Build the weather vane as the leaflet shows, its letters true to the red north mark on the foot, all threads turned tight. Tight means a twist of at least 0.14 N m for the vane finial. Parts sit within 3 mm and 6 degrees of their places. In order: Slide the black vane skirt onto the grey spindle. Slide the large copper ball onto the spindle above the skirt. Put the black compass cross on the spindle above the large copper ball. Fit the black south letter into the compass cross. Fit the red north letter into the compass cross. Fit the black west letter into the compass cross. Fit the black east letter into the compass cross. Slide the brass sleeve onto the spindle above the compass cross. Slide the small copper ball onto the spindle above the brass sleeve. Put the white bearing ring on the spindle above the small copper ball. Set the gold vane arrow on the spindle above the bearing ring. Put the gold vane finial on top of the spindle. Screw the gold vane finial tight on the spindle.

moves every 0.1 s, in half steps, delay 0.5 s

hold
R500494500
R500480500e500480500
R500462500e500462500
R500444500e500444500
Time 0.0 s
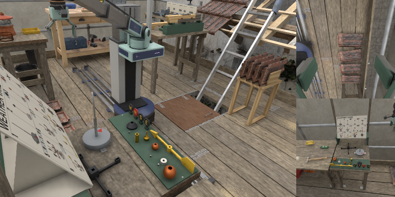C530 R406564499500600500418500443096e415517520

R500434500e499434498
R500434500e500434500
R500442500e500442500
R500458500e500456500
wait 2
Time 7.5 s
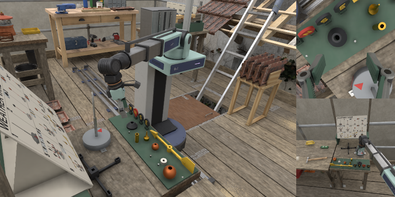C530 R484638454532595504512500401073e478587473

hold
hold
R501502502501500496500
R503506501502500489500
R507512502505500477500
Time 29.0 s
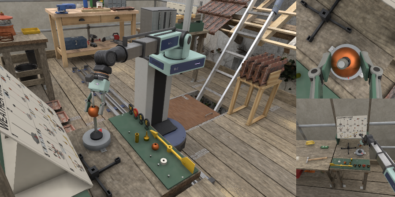C530 R452624432485581443403500526050e475580485

R500530500
hold
hold
hold
R500502500500502500514
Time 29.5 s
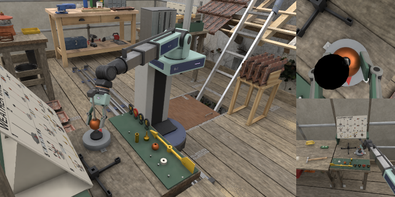C530 R452641432485581443403500526050e475594485

hold
hold
hold
hold
hold
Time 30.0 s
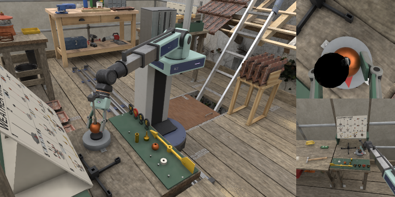C530 R452643432485581443403500526050e475595485

R506476517
R513452532
R533428542504508499500
R556420534506520498490
R578430501511538496500
R586446462513552494484
R570474415515558493500
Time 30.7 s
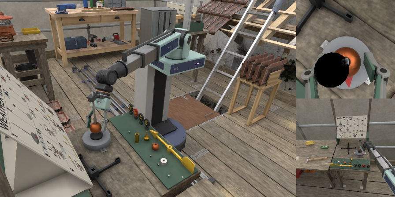C530 R453643432484581443404500527064e475595485

R544500380516554490500
R516524360514546491500
R496540351513538489500
R486552353511530490500
R480558355509524490500
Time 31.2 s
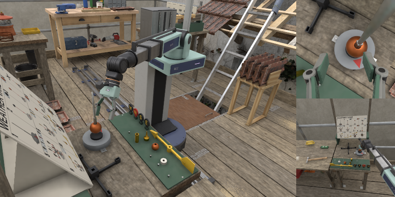C530 R463629436478584450409500541053e488582486

R478566366508520493500
R479568382506516494500
R483562413503512495500
R485548444501508497500
R491532473
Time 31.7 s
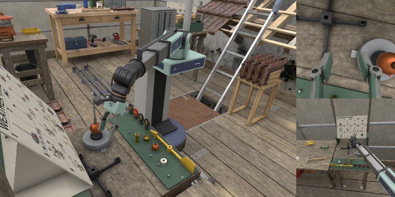C530 R468633410470590467426500568048e494582452

hold
R499504496
hold
hold
hold
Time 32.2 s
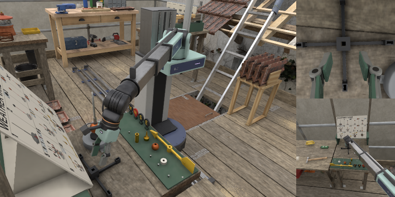C530 R464645388470592474434500575048e490592427

R497502499497500503500
R497506497492500509500
R494514496485500518500
R492520494479500524500
R489528491477500527500
R487534487479500524500
R487536487
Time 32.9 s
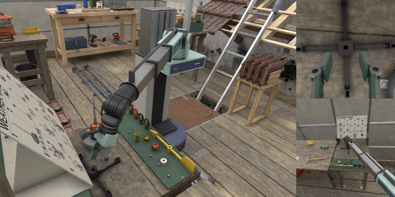C530 R463647387470592474435500576048e490594425

R488536489492500509500
R491526492
hold
hold
R500502500500500500471
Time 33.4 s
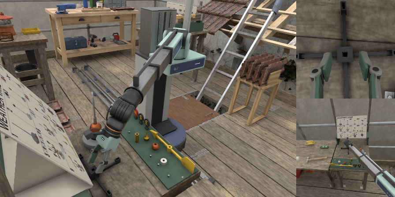C530 R462651386458583464435500576048e494601430

hold
hold
hold
hold
hold
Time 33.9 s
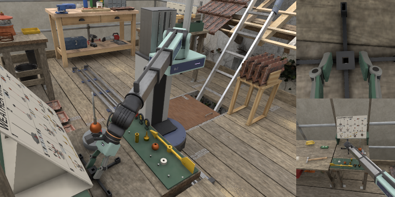C530 R460656384454580461435500576048e494607430

hold
hold
R500482500
R501462504500498500500
R508432518500492500500
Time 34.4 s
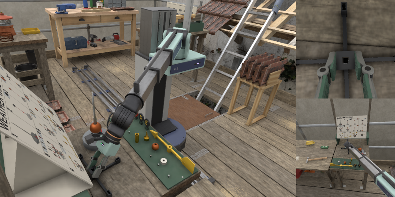C530 R460656384454580461435500576030e494607430

R518410540502486499500
R529394568501476497500
R538388588503470497500
R543382597501466497500
R543380597502466499500
R540372586498470501500
R531362572497472503500
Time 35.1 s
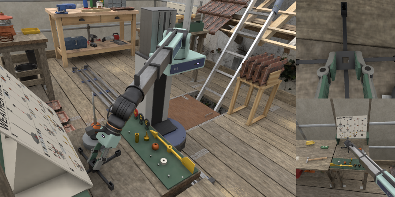C530 R462644389458581459430500572030e495596436

R514352552495478504500
R494348540493480504500
R468352536493480504500
R447362543492478503500
R431384564496470501500
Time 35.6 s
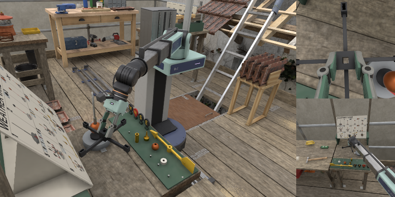C530 R469623405467581452417500556030e497580454

R421410584498464501500
R427446596502460499500
R440478596504462499500
R460506575504472499500
R478522548504482501500
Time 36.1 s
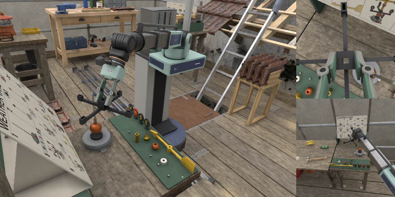C530 R466594414473579444410500543030e493556467

R491522522
hold
R499504503500500500500
hold
hold
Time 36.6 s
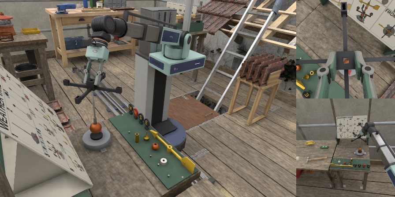C530 R453587432489580441402501519030e473548485

hold
R501506502
R501514502502500499500
R501522502
R500528500
R500540500
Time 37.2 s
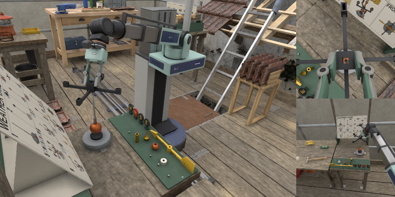C530 R453589433489580441402500518030e473549486

R500554500
R500580500
R501604502
R501620502
R501620502
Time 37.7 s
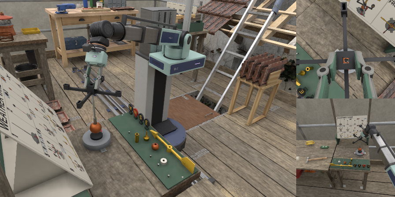C530 R453593433489581442402500518030e473553486

R501598502
R501578502
R501562502
R501558502
R500550500
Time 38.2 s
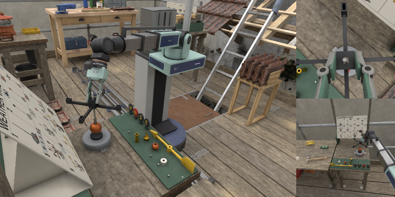C530 R453613433489580442402500518030e473570486

R501540502
R501522502
R501510502
hold
hold
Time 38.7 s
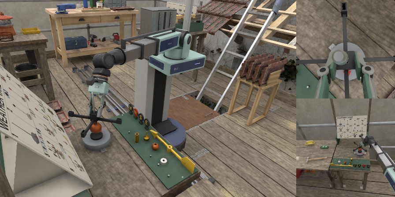C530 R453626433489580442402500518030e473580486

R500500500500500500512
hold
hold
hold
hold
hold
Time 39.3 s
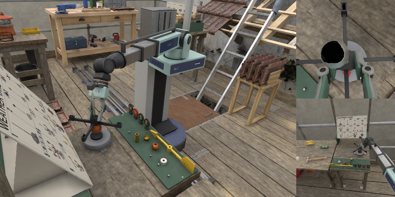C530 R453630433489580441402500518030e473584486

R504478518
R510456535
R523446549506494500500
R539454554512484498496
R566474558523472499500
R591490564533460497491
R610502568540452499500
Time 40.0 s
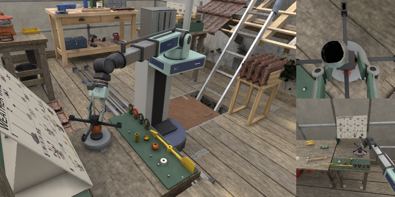C530 R453630433489580442402500518042e473584487

R618514568545446502491
R620522567546444504500
R620530563545444508500
R618536561544444512500
R615544560543446515500
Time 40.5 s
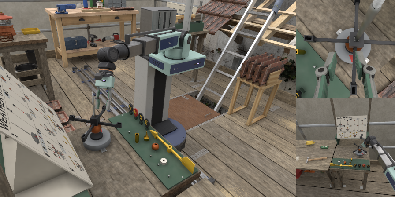C530 R464622445498587451400499503033e480574493

R605548553539450514500
R589548544532458514500
R563544531522470509500
R539538521515480508500
R520524510
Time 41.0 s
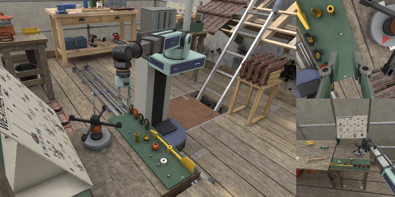C530 R487627458506598480406499466024e498574491

hold
hold
R500502500
hold
hold
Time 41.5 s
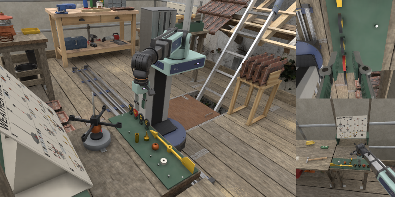C530 R502636465500600499417500445024e511580489

R500510500
R500522500
R500538500
R500548500
R500548500
R500540500
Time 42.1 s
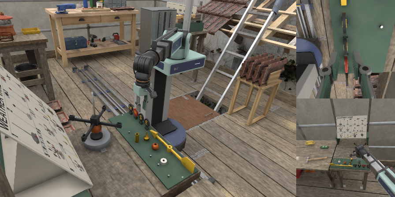C530 R502637465500600500417500444024e511581489

R500524500
hold
hold
R500502500500500500476
hold
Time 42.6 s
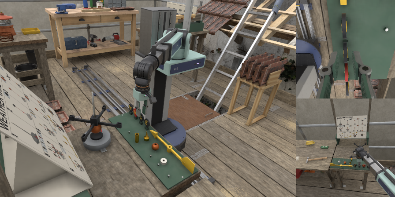C530 R502645466500600500417500444024e511587489

hold
hold
hold
hold
hold
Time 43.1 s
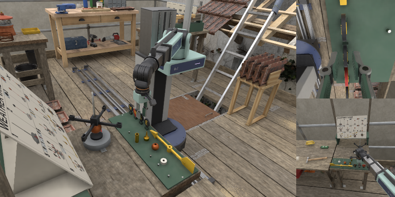C530 R502647466500600500417500444021e511589489

hold
R500476500
R497448497
R484414484498506501500
R468394467498512501500
R443390439499524498500
R423400416499532498500
R404416397499538498500
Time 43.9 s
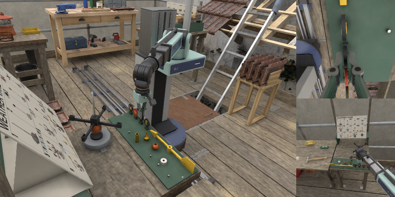C530 R502644465500600500417500444005e511587489

R393432389497542499500
R388444382498544501500
R387454378500546500500
R388464375501546502500
R387470373503546501500
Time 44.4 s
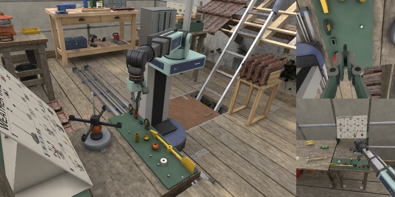C530 R493626456500600499411500454005e505573481

R386478374503546501500
R387482373500546500500
R395492383500544500500
R408500398500538500500
R433512428500528500500
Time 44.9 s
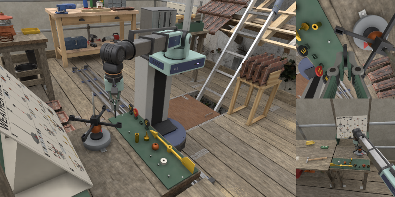C530 R470616430500600500401500486005e481562452

R459520455500518500500
R482520479
hold
hold
hold
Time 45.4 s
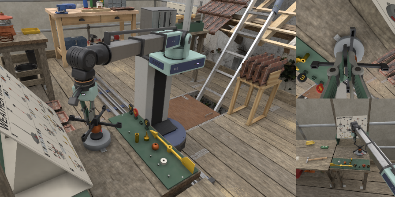C530 R450614408501600501401501514005e461560429

hold
R500506500498500501500
R500512500
R501522502
R500526500498500501500
R500530500
R500528500
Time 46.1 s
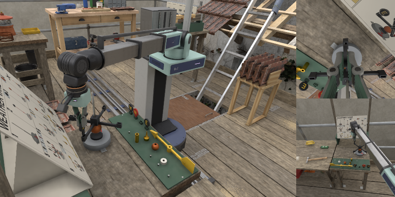C530 R448617405501600500402500518005e459562427

R500522500
hold
hold
hold
R500500500500500500518
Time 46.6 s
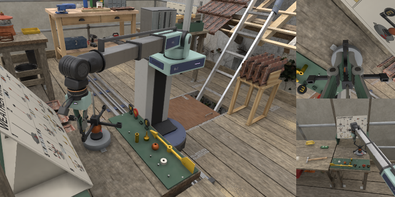C530 R448621405500600499402500518005e460567428

hold
hold
hold
hold
hold
hold
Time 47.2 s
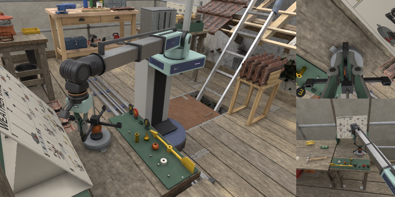C530 R448623405500600499402500518005e460568428

hold
R500478500
R503460503500498500500
R517448520500492500500
R535454541500484500500
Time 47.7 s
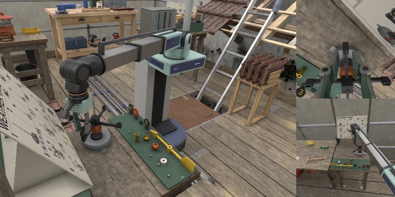C530 R448623405500600499402500518024e460568428

R563470574502474499500
R586486600502462499500
R604502619504456499500
R609516630504452501500
R605526635504452501500
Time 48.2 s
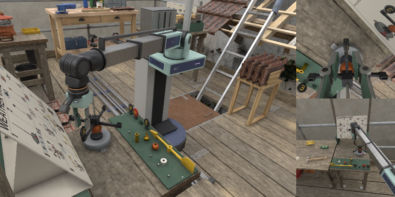C530 R449617407500600499401500516024e460564428

R596534639503452501500
R586542642500456500500
R578550644500458500500
R577554645499460498500
R576558643499462498500
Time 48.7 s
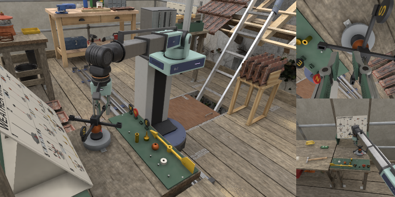C530 R466616427500600501400500490024e475562446

R575560635497464499500
R571562622498466501500
R555556593500474500500
R538546561500482500500
R519530532
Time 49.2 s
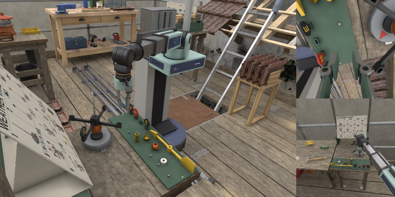C530 R484626458500600501409500459024e495571480

hold
hold
hold
hold
R500510500
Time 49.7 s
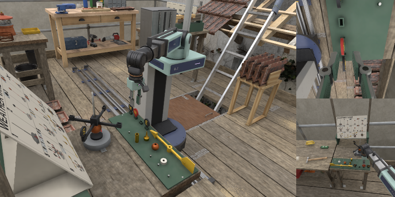C530 R494636476500600500417499444024e506580498

R500522500
R500540500
R500550500
R500548500
R500540500
R500524500
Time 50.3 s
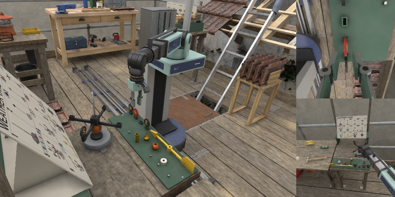C530 R495638476500600500417500444024e506582499

hold
hold
R500500500500500500476
hold
hold
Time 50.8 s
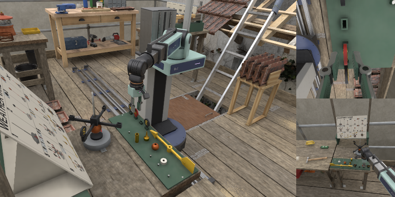C530 R495647476500600500417500444024e506589499

hold
hold
hold
hold
hold
R500476500
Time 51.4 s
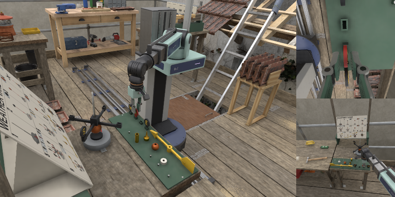C530 R495647476500600500417500444005e506589499

R497450499
R483422493500508500500
R466408486500520500500
R438402472500538500500
R415402461500552500500
R397408451500562500500
R387416446500568500500
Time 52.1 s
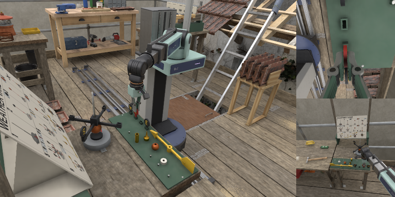C530 R495643476500600500417500444005e505584499

R381428443500570500500
R384440444500570500500
R397458451500562500500
R414474459500550500500
R442496473501534502500
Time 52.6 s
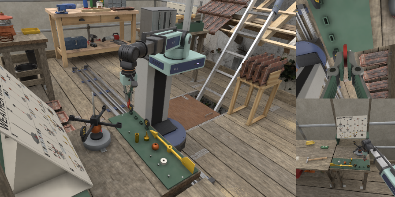C530 R481624470500600500405500470005e491569490

R465512484501520502500
R485516492
R495510497
hold
hold
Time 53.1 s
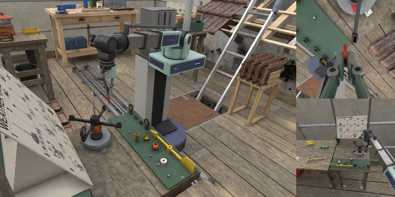C530 R462614460500600500400500509005e475561481

R500508500
R500514500497500499500
R500524500
R500528500
R500530500
R500528500
